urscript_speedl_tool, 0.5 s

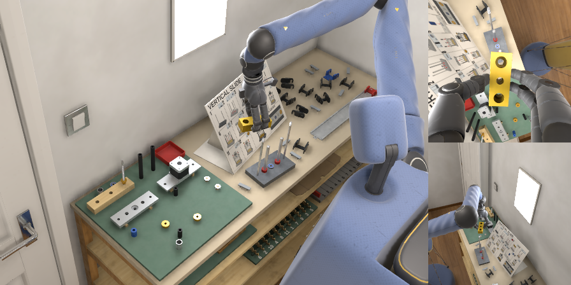R 207 1190 1393, 14 99 4, 34 -1 -94, 34, tips 0 -28 176, 15 28 178, -15 28 178. Base. Camera 2334, 4 68 73, 100 -6 0

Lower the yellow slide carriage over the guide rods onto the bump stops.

speedl(in_tool([0.160, -0.013, 0.092, 0.09, 0.04, -0.60]), a=5)
rq_move(223)
set_thumb([0.000, 0.000, 0.000])
set_index([0.000, 0.000, 0.000])
set_middle([0.000, 0.000, 0.000])
set_base([0.000, 0.000, 0.000])
